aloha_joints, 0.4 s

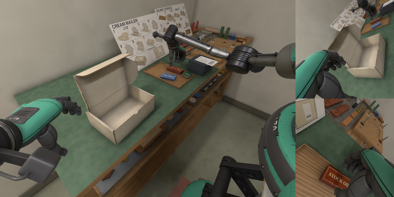R joints 59 39 -34 69 13 -107 91, 585 -454 64, 0 1 -100, 0 -100 -1, 49, tips 15 15 124, 21 79 125, 4 79 125, -13 80 122, -27 81 109. L joints 30 43 6 112 85 -84 -30, 489 237 201, 19 -28 -94, -53 78 -33, 80, tips 15 1 124, 21 -94 125, 4 -94 125, -12 -95 122, -27 -95 107. Torso joints 249. Base. Camera 213 290 477, 47 -60 -65, -79 -61 -1
[0.517, 0.745, 0.099, 1.948, 1.490, -1.472, -0.525, 0.84, 0.015, 0.001, 0.124, 0.021, -0.094, 0.125, 0.004, -0.094, 0.125, -0.012, -0.095, 0.122, -0.027, -0.095, 0.107, 1.023, 0.672, -0.594, 1.204, 0.235, -1.867, 1.582, 0.51, 0.015, 0.015, 0.124, 0.021, 0.079, 0.125, 0.004, 0.079, 0.125, -0.013, 0.080, 0.122, -0.027, 0.081, 0.109, 0.249, 0.000, 0.000, 0.000]

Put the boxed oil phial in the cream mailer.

[0.518, 0.745, 0.098, 1.946, 1.489, -1.472, -0.526, 0.84, 0.015, 0.001, 0.124, 0.021, -0.094, 0.125, 0.004, -0.094, 0.125, -0.012, -0.095, 0.121, -0.027, -0.096, 0.107, 0.956, 0.664, -0.589, 1.182, 0.223, -1.803, 1.620, 0.51, 0.015, 0.014, 0.124, 0.021, 0.078, 0.125, 0.004, 0.079, 0.125, -0.013, 0.080, 0.122, -0.027, 0.081, 0.109, 0.249, 0.000, 0.000, 0.000]
